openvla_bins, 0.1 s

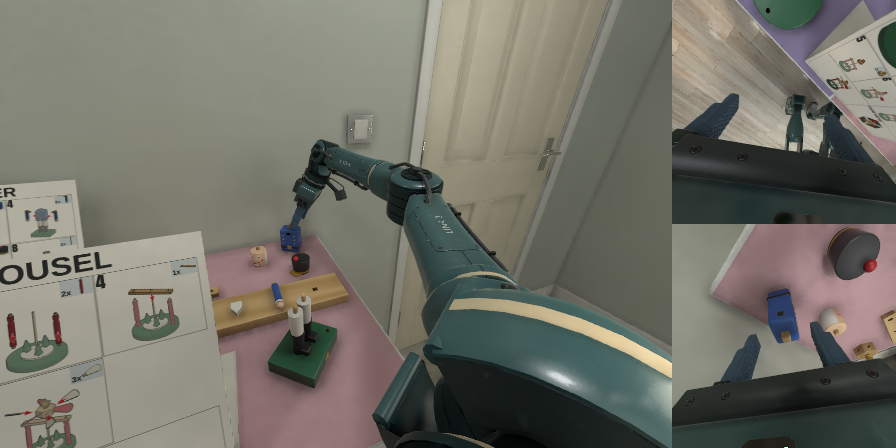R -110 -14 739, -41 80 44, -19 40 -90, 66. L -504 149 -25, 0 91 42, 62 -33 71, 110. Base. Head -52 25. Camera 403, 0 -91 -42

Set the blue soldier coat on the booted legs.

124 134 133 129 127 127 152 128 128 128 128 128 128 255 128 128 128 128 128
